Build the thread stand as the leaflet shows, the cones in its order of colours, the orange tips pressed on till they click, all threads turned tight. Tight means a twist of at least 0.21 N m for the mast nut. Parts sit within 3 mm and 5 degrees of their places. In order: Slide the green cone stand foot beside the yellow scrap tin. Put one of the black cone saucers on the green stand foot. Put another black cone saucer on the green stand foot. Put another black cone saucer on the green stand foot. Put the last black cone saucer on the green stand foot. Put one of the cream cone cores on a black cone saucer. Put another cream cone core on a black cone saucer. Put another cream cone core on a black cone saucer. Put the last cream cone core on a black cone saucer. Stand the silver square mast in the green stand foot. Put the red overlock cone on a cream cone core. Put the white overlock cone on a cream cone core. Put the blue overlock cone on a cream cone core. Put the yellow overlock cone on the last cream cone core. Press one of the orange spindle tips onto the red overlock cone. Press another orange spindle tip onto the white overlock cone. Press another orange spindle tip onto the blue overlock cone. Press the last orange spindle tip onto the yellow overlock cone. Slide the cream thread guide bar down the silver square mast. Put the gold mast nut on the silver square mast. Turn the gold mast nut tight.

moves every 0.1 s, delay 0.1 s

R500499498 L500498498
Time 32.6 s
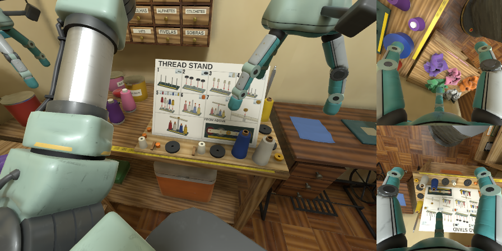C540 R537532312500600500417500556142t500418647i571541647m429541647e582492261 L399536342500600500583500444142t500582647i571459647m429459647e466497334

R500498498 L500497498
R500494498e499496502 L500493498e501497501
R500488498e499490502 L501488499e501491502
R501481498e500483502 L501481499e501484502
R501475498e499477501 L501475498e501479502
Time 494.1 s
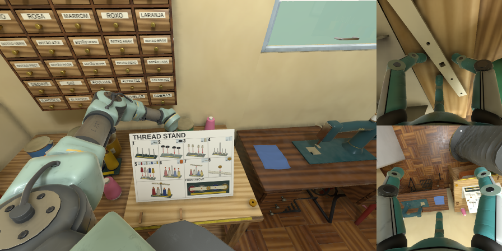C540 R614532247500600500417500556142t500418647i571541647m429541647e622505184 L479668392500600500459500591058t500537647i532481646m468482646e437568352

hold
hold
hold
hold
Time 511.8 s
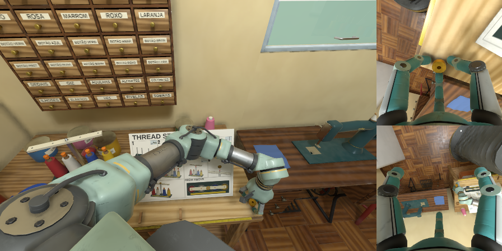C540 R614532247500600500417500556142t500418647i571541647m429541647e622505184 L567667325500600500414500551036t500525647i522487646m478487647e500590337

Lt500495500i496502500m504502500
Lt500495500i496502500m504502500
Lt500497500i496502500m501500500
Lt500500499i498501500
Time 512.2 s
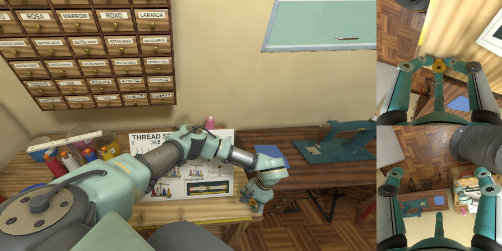C540 R614532247500600500417500556142t500418647i571541647m429541647e622505184 L567667325500600500414500551027t500521647i518489647m481489647e500590337

Lt500496498i496502498m505503498
Lt500493497i492505496m510506496
Lm509506496
hold
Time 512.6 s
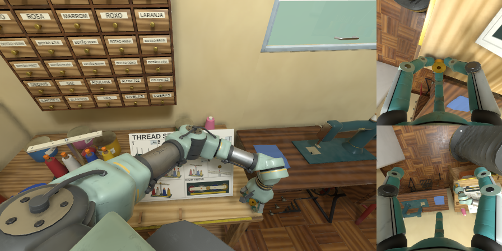C540 R614532247500600500417500556142t500418647i571541647m429541647e622505184 L567667325500600500414500551024t500519646i517490646m482489647e500590337

Li493504497
Li493503497
hold
hold
L498485500
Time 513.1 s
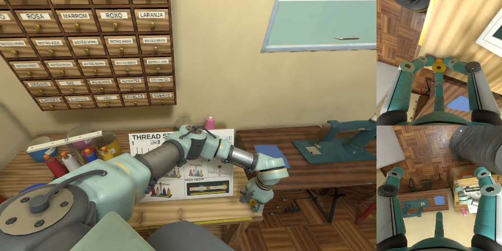C540 R614532247500600500417500556142t500418647i571541647m429541647e622505184 L567667325500600500414500551024t500519646i517490646m482489647e500590337

L498471500
L499453500
L498441499
L496432499
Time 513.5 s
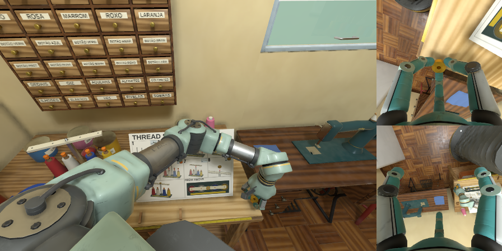C540 R614532247500600500417500556142t500418647i571541647m429541647e622505184 L567658325500600500414500551024t500519646i517490646m482489647e500585339

L492429501t500493497i492504496m509506496
L482430503500500500500t500492497i490505495m510507495
L472435505500499500500t500491497i489505495m511507495
L463446507500495500500i490505495m511507494
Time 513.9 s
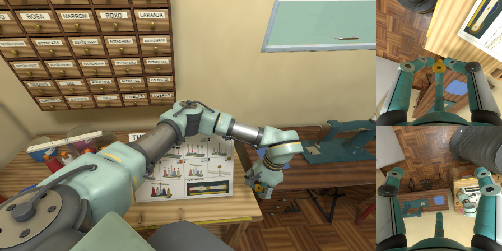C540 R614532247500600500417500556142t500418647i571541647m429541647e622505184 L564636325500600500414500550024t500519646i517490646m482490647e498572344

L457459508500490500500
L450470509500484500500
L443477511500481500500
L436482513500480501500
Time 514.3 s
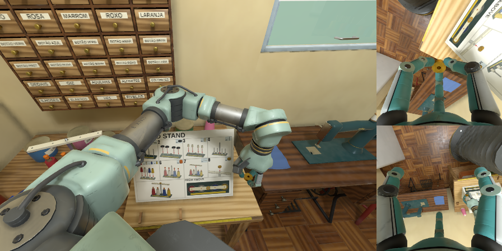C540 R614532247500600500417500556142t500418647i571541647m429541647e622505184 L551622328501600500408501540024t500519647i517490646m482490646e486563351

L432484514500480501500
L429485514499481501500
L428485514499482500500
L428486514500482500500
